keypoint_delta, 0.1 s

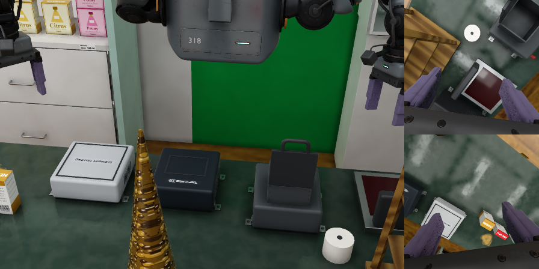R -385 501 915, 3 100 -5, -81 0 -59, 94. L 420 587 990, -8 98 -19, -28 16 95, 94. Camera 960, 0 55 84, 100 0 0

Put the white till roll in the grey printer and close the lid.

R500500500 L495546498468499457517483481
